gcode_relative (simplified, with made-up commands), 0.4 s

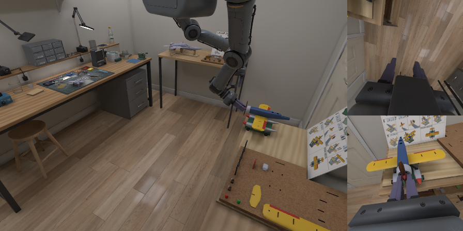R 387 -155 935, 39 -79 -46, -90 -44 0, 13. L 516 29 990, 0 0 -100, -53 85 0, 48. Base. Camera -541 -738 1534, 48 68 -55, 82 -57 1

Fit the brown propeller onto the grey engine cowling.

T1 G91 G1 X1.6 Y-1.7 Z-0.2 A0.0 B0.0 C0.0 S0.2
